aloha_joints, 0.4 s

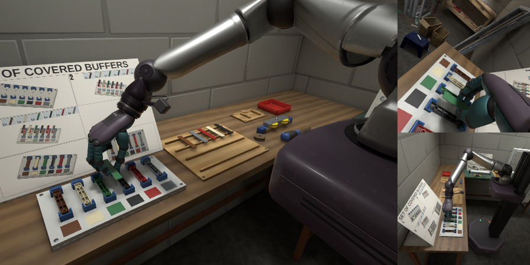R joints 16 78 61 91 -42 30 -54, 471 314 55, -1 4 -100, -12 99 4, 10, tips 15 34 124, 24 59 125, 6 59 125, -10 42 56, -22 42 51. Torso joints 749. Base. Camera -33 405 398, 74 -50 -45, -53 -85 6
[0.277, 1.367, 1.066, 1.594, -0.730, 0.531, -0.938, 0.11, 0.015, 0.034, 0.124, 0.024, 0.059, 0.125, 0.006, 0.059, 0.125, -0.010, 0.042, 0.056, -0.022, 0.042, 0.051, 0.749, 0.000, 0.000, 0.000]

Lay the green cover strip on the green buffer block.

[0.202, 1.382, 1.029, 1.581, -0.743, 0.469, -0.896, 0.00, 0.016, 0.047, 0.120, 0.023, 0.053, 0.123, 0.006, 0.053, 0.122, -0.010, 0.042, 0.056, -0.021, 0.042, 0.051, 0.749, 0.000, 0.000, 0.000]
